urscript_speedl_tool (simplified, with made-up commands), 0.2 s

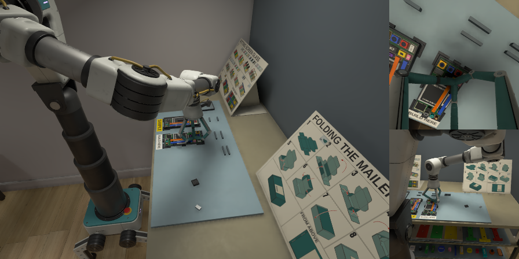R -24 634 727, 0 100 0, 12 0 -99, 0, tips 0 -3 165, 4 3 166, -4 3 166. Base. Camera 633, -2 61 79, 100 4 0

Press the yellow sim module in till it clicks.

speedl(in_tool([-0.007, 0.103, -0.051, -0.01, 0.01, -0.23]), a=5)
rq_move(238)
set_thumb([0.000, -0.018, 0.012])
set_index([0.020, 0.009, 0.012])
set_middle([-0.019, 0.008, 0.013])
set_base([0.000, 0.000, 0.00])
